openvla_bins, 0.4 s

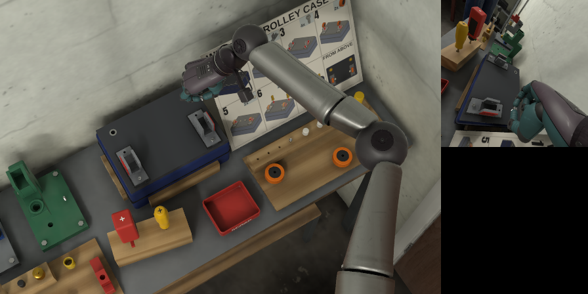R -47 -114 1552, 0 35 94, -98 17 -6, 0, tips 17 35 106, 19 56 108, 6 43 71, -10 40 63, -21 39 57. Base. Camera 2330, -1 -42 -91

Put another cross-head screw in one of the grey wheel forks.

122 145 168 128 128 128 0 128 128 128 128 128 128 128 128 128 128 128 128 128 128 128 128 128 128
